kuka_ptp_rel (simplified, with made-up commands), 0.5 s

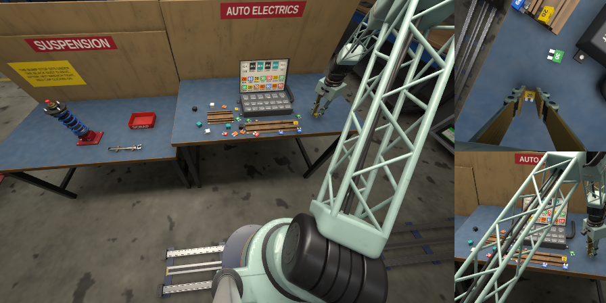R joints 30 52 89 -9 32 43, 802 -484 878, 6 -14 -99, 91 41 0, 28. Torso joints 166. Base. Camera 52 203 1585, 57 -5 -82, -9 -100 0

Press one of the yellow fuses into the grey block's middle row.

PTP_REL {A1 2.21, A2 -2.43, A3 1.25, A4 20.49, A5 0.77, A6 -7.84}
GRIP(18.3)
